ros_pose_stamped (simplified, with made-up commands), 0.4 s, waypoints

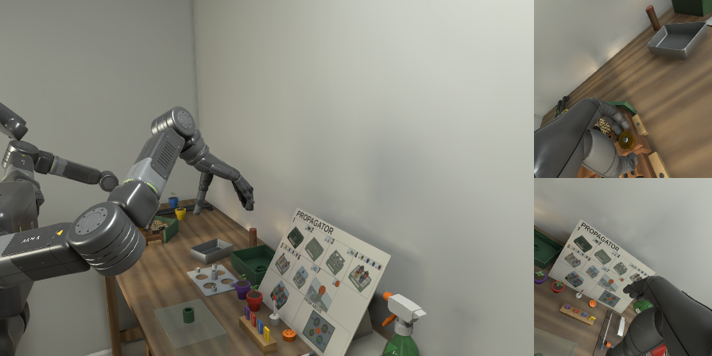R 525 -140 383, 0 0 -100, 100 9 0, 96, tips 15 -12 123, 21 106 124, 4 106 125, -13 107 122, -28 104 102. L 335 627 83, -1 0 -100, -98 -22 1, 37, tips 15 -21 124, 23 -73 126, 6 -73 125, -10 -40 64, -21 -39 57. Base. Camera 343 -1152 713, 27 93 -25, 96 -28 -1
right_pose: {position: {x: 0.5246, y: -0.1400, z: 0.3827}, orientation: {x: 0.673, y: 0.740, z: -0.001, w: 0.000}}
right_gripper: {position: 0.0960}
right_thumb: {thumb_x: 0.0150, thumb_y: -0.0121, thumb_z: 0.1231}
right_index: {index_x: 0.0211, index_y: 0.1057, index_z: 0.1242}
right_middle: {middle_x: 0.0040, middle_y: 0.1063, middle_z: 0.1253}
right_ring: {ring_x: -0.0125, ring_y: 0.1067, ring_z: 0.1216}
right_little: {little_x: -0.0281, little_y: 0.1044, little_z: 0.1022}
left_pose: {position: {x: 0.3352, y: 0.6266, z: 0.0835}, orientation: {x: 0.780, y: -0.625, z: -0.002, w: 0.002}}
left_gripper: {position: 0.0370}
left_thumb: {thumb_x: 0.0152, thumb_y: -0.0210, thumb_z: 0.1243}
left_index: {index_x: 0.0233, index_y: -0.0729, index_z: 0.1259}
left_middle: {middle_x: 0.0065, middle_y: -0.0732, middle_z: 0.1252}
left_ring: {ring_x: -0.0095, ring_y: -0.0401, ring_z: 0.0639}
left_little: {little_x: -0.0213, little_y: -0.0393, little_z: 0.0570}
base: {forward: 0.0000, left: 0.0000, turn_left: 0.000}

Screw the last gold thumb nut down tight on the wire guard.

right_pose: {position: {x: 0.5247, y: -0.1404, z: 0.3828}, orientation: {x: 0.673, y: 0.740, z: -0.001, w: 0.000}}
right_thumb: {thumb_x: 0.0149, thumb_y: -0.0120, thumb_z: 0.1231}
left_pose: {position: {x: 0.3354, y: 0.6256, z: 0.0835}, orientation: {x: 0.902, y: -0.432, z: -0.003, w: 0.005}}
left_gripper: {position: 0.0369}
left_thumb: {thumb_x: 0.0150, thumb_y: -0.0209, thumb_z: 0.1243}
left_index: {index_x: 0.0232, index_y: -0.0732, index_z: 0.1258}
left_middle: {middle_x: 0.0066, middle_y: -0.0729, middle_z: 0.1253}
left_ring: {ring_x: -0.0100, ring_y: -0.0397, ring_z: 0.0654}
left_little: {little_x: -0.0212, little_y: -0.0392, little_z: 0.0585}
